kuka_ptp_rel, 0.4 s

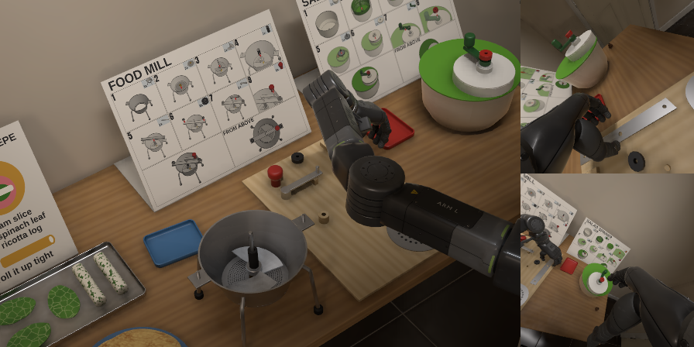R joints 138 14 -70 82 -90 111 -112, 436 -9 443, 0 0 -100, 100 0 0, 96, tips 15 -12 123, 21 106 124, 4 106 125, -13 107 122, -28 104 102. L joints 101 34 -97 50 130 -72 -71, 636 229 63, 0 0 -100, -18 98 0, 44, tips 15 -17 125, 21 -76 125, 4 -76 126, -13 -77 121, -27 -78 109. Torso joints 195. Base. Camera -566 945 1350, 67 -26 -70, -41 -91 -6

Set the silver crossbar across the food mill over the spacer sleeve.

R: PTP_REL {A1 -0.01, A2 -0.03, A3 -0.02, A4 -0.06, A5 -0.02, A6 -0.02, A7 -0.04}
L: PTP_REL {A1 -1.33, A2 -0.17, A3 0.35, A4 -0.42, A5 -0.31, A6 0.69, A7 -0.76}
L: GRIP(40.9)
L: SET_thumb({thumb_x -0.1, thumb_y -2.2, thumb_z 0.0})
L: SET_index({index_x 0.2, index_y 1.9, index_z 0.0})
L: SET_middle({middle_x 0.0, middle_y 2.0, middle_z 0.0})
L: SET_ring({ring_x 0.0, ring_y 2.1, ring_z 0.0})
L: SET_little({little_x -0.1, little_y 1.5, little_z 0.0})
